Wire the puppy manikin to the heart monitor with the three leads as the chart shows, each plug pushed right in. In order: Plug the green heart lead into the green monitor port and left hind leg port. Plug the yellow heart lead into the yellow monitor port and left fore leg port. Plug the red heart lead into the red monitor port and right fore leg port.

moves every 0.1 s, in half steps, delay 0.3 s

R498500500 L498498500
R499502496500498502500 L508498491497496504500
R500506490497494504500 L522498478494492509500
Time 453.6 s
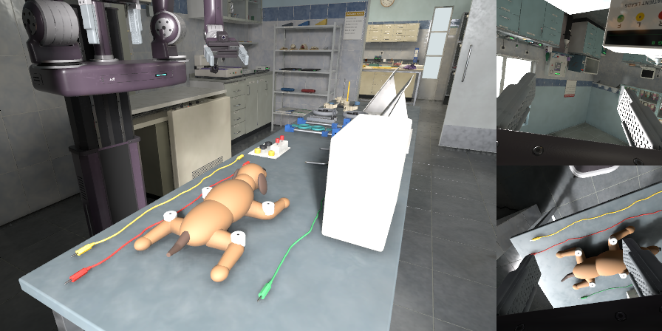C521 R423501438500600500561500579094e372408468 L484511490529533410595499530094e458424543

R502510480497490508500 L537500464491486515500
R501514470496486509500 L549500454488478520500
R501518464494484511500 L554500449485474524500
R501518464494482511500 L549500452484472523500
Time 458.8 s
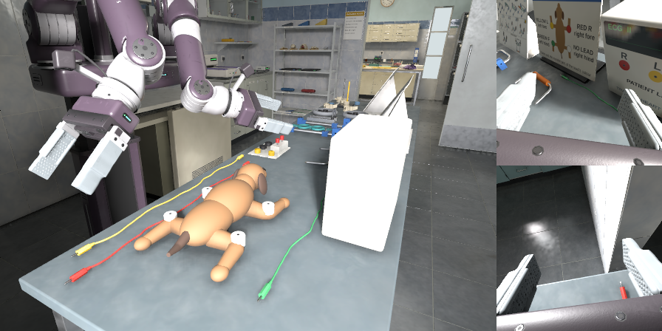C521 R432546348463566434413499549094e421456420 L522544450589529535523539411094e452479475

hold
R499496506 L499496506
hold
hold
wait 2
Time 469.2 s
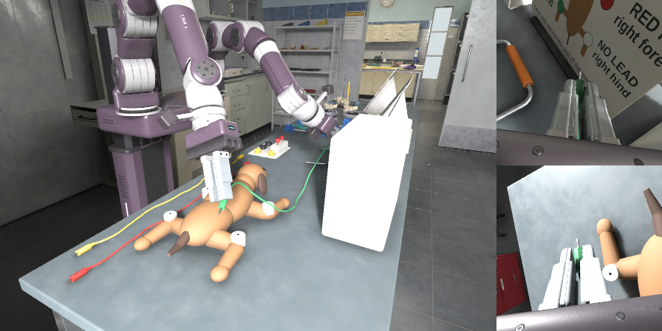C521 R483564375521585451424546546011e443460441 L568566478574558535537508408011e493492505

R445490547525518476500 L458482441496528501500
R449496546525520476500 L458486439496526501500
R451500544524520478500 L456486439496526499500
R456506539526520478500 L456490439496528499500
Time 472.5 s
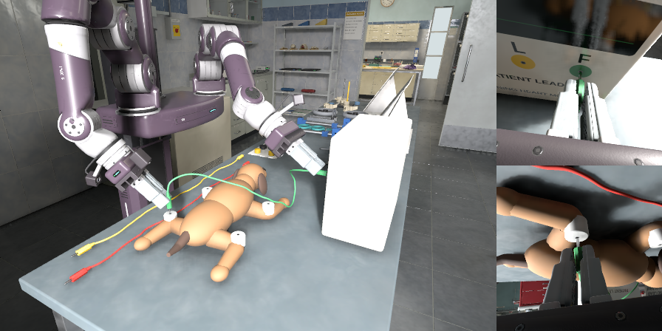C521 R453583403566575503496500600011e414472416 L540567414571557459450500414011e480499495

R498520502 L523496488
R500518502
L514498492
R502510502 L507498497
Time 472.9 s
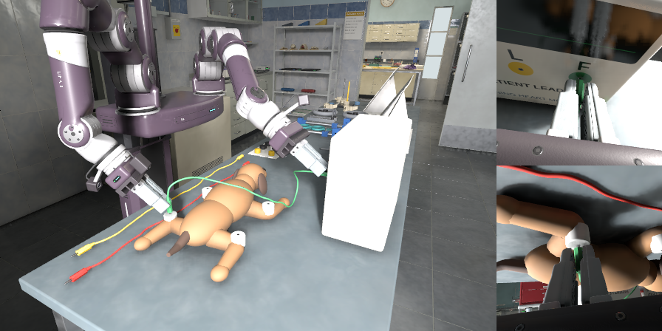C521 R452585403567574502496501600011e414475414 L543567413570558459450500413011e482502494

R502504502 L500498500
R502504502501500506500 L498498502
hold
hold
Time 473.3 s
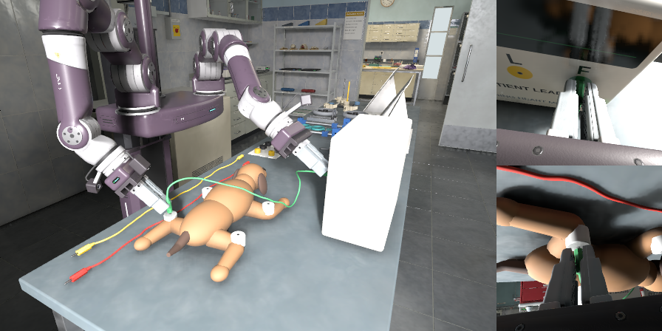C521 R452585403567574502496501600011e414474415 L543567413571558459450500413011e481502494

hold
hold
L500496500
hold
hold
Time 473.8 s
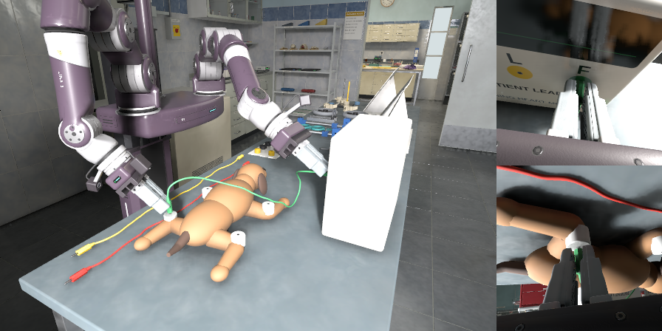C521 R452585403566575502496500600011e414474415 L543567413571557459450500413011e481501494

R500504502500500502510
R500504502500500502506
R502500502
R499492504
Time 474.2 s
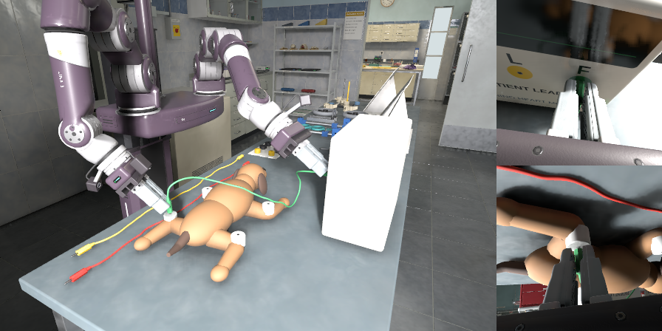C521 R452586403565576502496500600021e414474415 L543567413571557459450500413011e481501494

R499488504
R500486502
R500490502
R500494502
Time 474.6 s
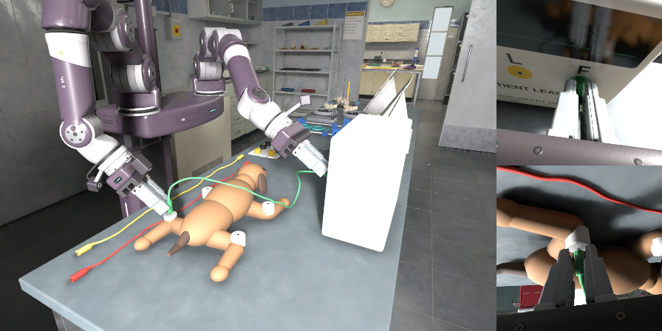C521 R452585403565576502496500600017e415473416 L543567413571558459450500413011e481501494

hold
hold
R500498502500500500483
hold
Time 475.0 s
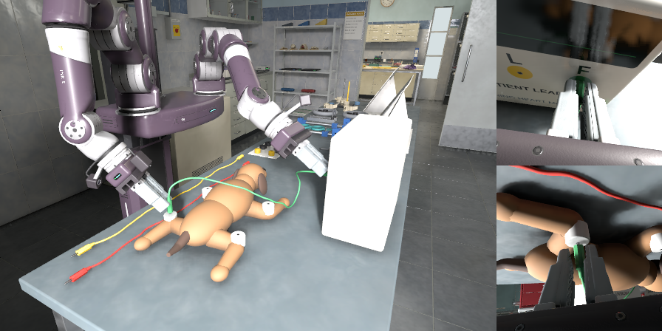C521 R453584403565576502496500600017e415472416 L543567413571558459450500413011e481501494

hold
hold
hold
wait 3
R499504504498500498500
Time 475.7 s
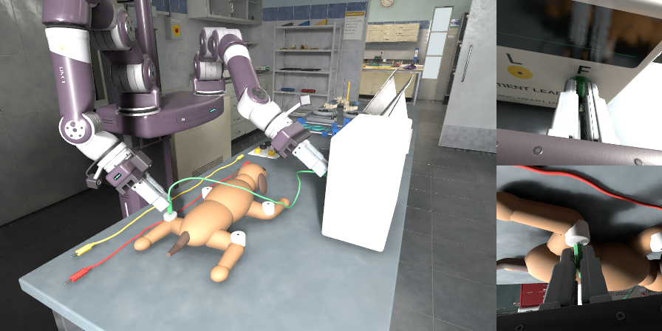C521 R453584403565576502496500600011e415472416 L543567413571557459450500413011e481501494

R499510504499500496500
R500518502
R500524502
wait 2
R500506502
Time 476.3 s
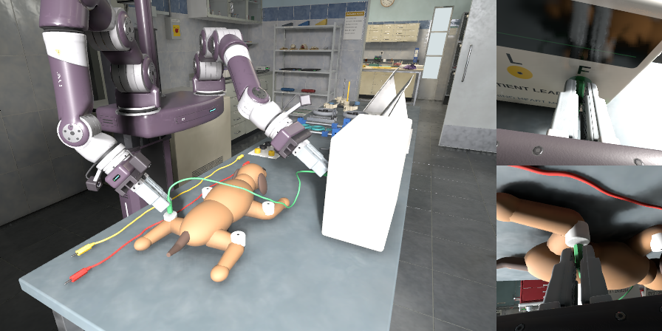C521 R453585403568573502496501600011e413475414 L543567413571558459450500413011e481501494

R500498502
hold
hold
hold
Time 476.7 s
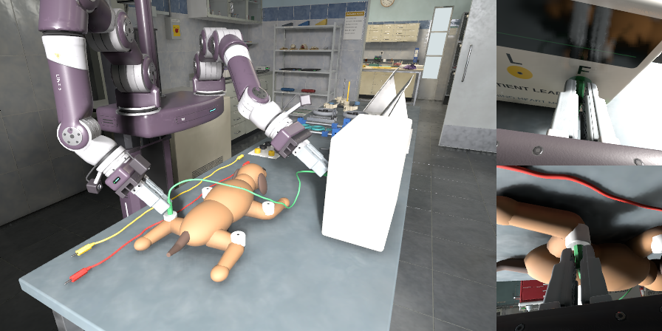C521 R453585403568574502496501600011e414474415 L543567413571557459450500413011e481501494

R498498502500500500511 L500496500500502500511
hold
hold
R499498504
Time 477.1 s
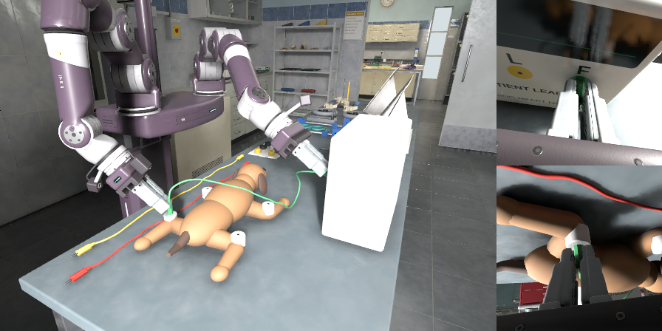C521 R453585403567575502496501600015e414474415 L543566413571558459450500413019e481501494

R491488504 L490492508
R477472502 L474482518
R469468501495498507500 L467474523495494503500
R473476501489492518500 L471480525490482508500
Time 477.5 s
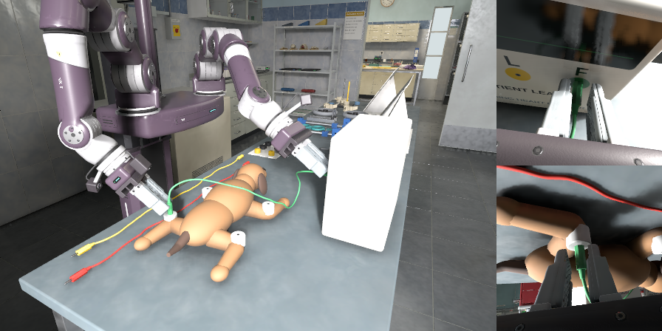C521 R452585403567575502496501600022e413473416 L543566413571558459449500414022e481500495

R479486502485488526508 L476490530488472512508
R484492501482486529500 L473498538487470514500
R481494503482486531500 L467502549491468515500
R479494504482486531500 L461504558493468515500
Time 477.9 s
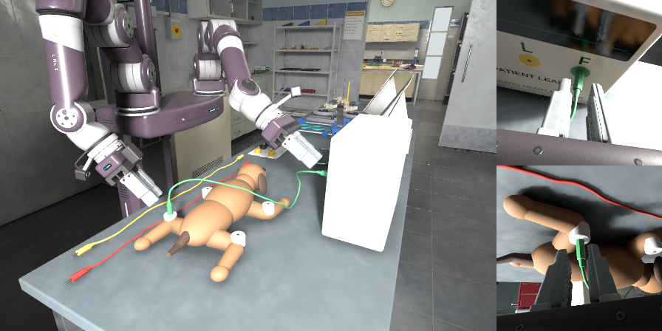C521 R446580403558581500491507599030e413466422 L537562417572559463459492409030e477494497

R477494504482486531500 L453508569495466515500
R479496504482486529500 L449512578499466516500
R479498502482486529500 L446516586503466515500
R479500504482484529500 L443518591505466515500
